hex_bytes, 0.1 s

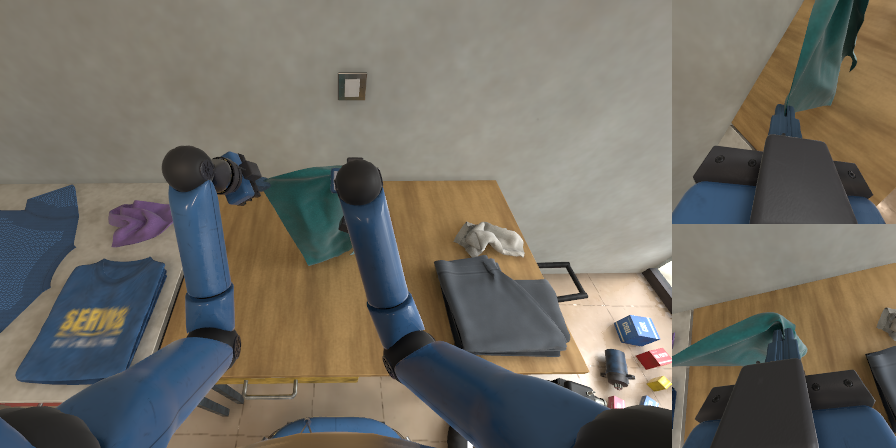R 39 491 520, 1 67 74, 100 0 -2, 3. L -171 490 503, 29 74 61, 41 48 -78, 2. Base. Head 0 52. Camera 1652, 0 78 62, 100 0 0

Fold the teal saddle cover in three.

87A8588647DA7FB822F228787808827FF81284EFFF800800800800800
